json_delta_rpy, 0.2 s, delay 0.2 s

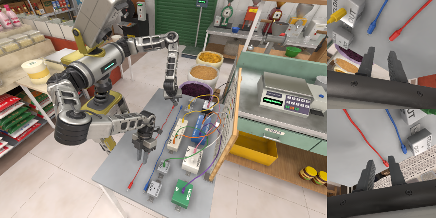R 413 -253 79, 5 -45 -89, 96 -23 17, 27. L 409 222 77, 5 49 -87, -93 -30 -22, 27. Base. Camera 638 -545 747, -28 67 -69, 92 39 1

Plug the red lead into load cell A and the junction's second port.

{"right": {"position": {"x": -4.3, "y": -31.0, "z": -3.8}, "rotation": {"roll": -5.4, "pitch": 4.2, "yaw": 3.8}}, "left": {"position": {"x": -3.5, "y": -1.3, "z": -5.0}, "rotation": {"roll": 5.0, "pitch": 5.1, "yaw": -4.2}}}
